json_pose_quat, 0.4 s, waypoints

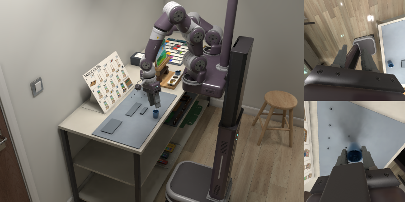R 489 -126 895, 1 0 -100, -89 -46 -1, 40. L 193 412 1159, -25 9 -96, 84 -48 -27, 40. Base. Camera -357 1689 2112, 34 -76 -56, -91 -41 0
{"right": {"position": [0.489, -0.126, 0.895], "rotation": [0.001, -0.854, 0.519, -0.005], "gripper": 0.040}, "left": {"position": [0.193, 0.412, 1.159], "rotation": [0.104, -0.854, -0.502, 0.087], "gripper": 0.040}, "base": [0.000, 0.000, 0.000]}

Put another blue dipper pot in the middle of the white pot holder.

{"right": {"position": [0.387, -0.239, 0.907], "rotation": [0.002, -0.742, 0.670, -0.005], "gripper": 0.038}, "left": {"position": [0.192, 0.411, 1.159]}}
